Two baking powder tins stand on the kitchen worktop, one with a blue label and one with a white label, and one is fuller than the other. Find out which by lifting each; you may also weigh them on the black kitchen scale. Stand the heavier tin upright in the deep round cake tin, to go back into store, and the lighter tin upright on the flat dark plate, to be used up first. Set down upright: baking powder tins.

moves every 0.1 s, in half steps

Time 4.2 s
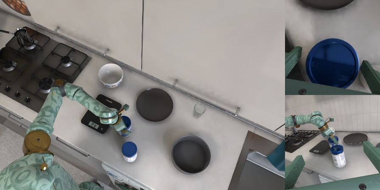C562 R501774264489511599599500511110e468822181 L483826377533593517547500412110e403777405

L502528503
hold
L500502500
L500502500500500500460
L500502500500500500460
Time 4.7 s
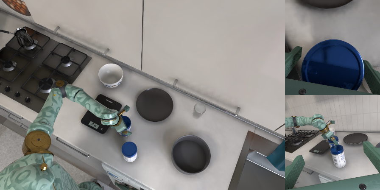C562 R501773264489511599599500511110e468822181 L483830378533593517547500412099e403778405

L498502501500500500460
L498502501500500500490
L500498500500500500490
L500482500500500500490
L500462500
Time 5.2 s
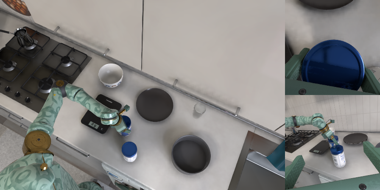C562 R501774265489511599599500511110e468822181 L483827378533593517547500412084e403778405

L498454501
L498456501
L500474500
L500492500
hold
hold
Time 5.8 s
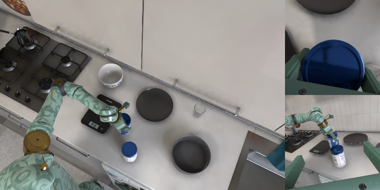C562 R501774265489511599599500511110e468822181 L483819378533593517547500412084e403775405

L480500523500490500500
L460498546500482500500
L442498566500476500500
L434498572500472500500
L432498576500470500500
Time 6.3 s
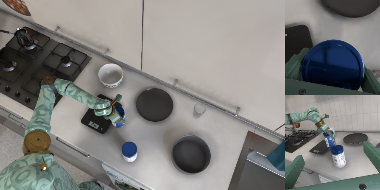C562 R501773265489511599599500511110e468822181 L474819388530593522558500419084e390770406

L431496577500472500500
L434498575501474502500
R498502501 L439504568501474502500
L452516553501478502500
L464526538500484500500
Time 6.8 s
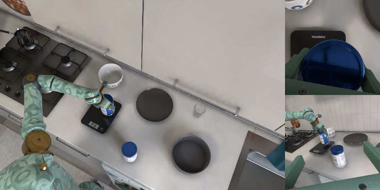C562 R501773265489511599599500511110e468822181 L457819408523593529578500437084e373762404

L480532520
L493532508502498499526
L498522501
L500508500500500500500
hold
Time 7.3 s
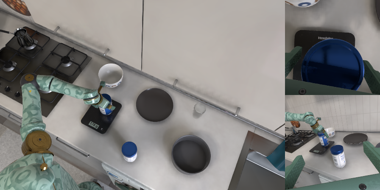C562 R501774265489511599599500511110e468822181 L454825410523593530580500440110e371761404

hold
hold
hold
hold
L500502500500500500460
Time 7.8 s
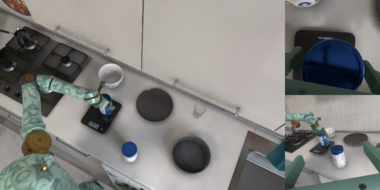C562 R501774265489511599599500511110e468822181 L454825410523593530580500440110e371761404

L500502500500500500460
L500502500500500500460
L498502501500500500460
L498502501500500500490
L500502500500500500490
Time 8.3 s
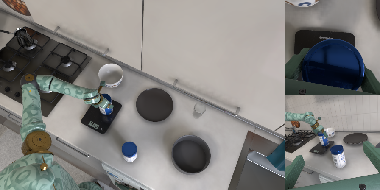C562 R501774265489511599599500511110e468822181 L454825410523593530580500440084e371761404

L500494500500500500490
L500480500
L500468500
L498466501
L498474501
